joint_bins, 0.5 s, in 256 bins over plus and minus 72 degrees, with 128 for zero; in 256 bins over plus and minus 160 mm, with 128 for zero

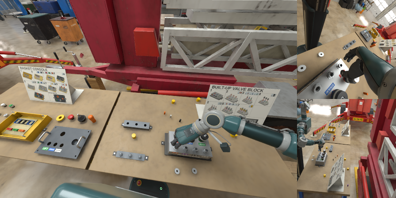R joints 79 65 -104 123 108 -55 -72, 322 -125 146, 1 1 -100, -45 89 0, 37, tips 15 20 125, 24 73 126, 6 73 125, -10 40 66, -21 39 59. Torso joints 831. Base. Camera 129 10 700, 64 13 -76, 19 -98 0

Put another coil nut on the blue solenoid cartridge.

107 139 114 142 92 154 141 98 128 128 128 128 128 128 128 128 128 128 128 128 128 128 128 127 128 128 128
